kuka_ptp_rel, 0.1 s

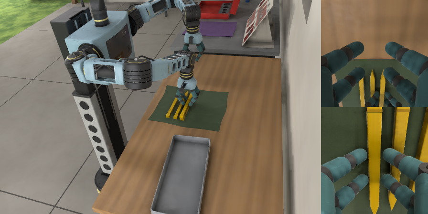R joints 98 15 -109 98 -85 72 80, 419 1 30, 0 0 -100, -100 -1 0, 18, tips 19 -16 131, 19 18 131, -19 16 131, -19 -16 131. L joints 106 63 -98 124 -81 91 61, 392 216 141, 0 0 -100, 100 0 0, 24, tips 19 20 131, 19 -20 131, -19 -20 131, -19 20 131. Torso joints 676. Base. Camera 730 -938 797, -34 70 -62, 93 35 -11

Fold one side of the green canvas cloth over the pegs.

R: PTP_REL {A1 0.11, A2 0.02, A3 0.10, A4 0.05, A5 0.11, A6 0.11, A7 0.01}
R: GRIP(19.2)
L: GRIP(24.2)
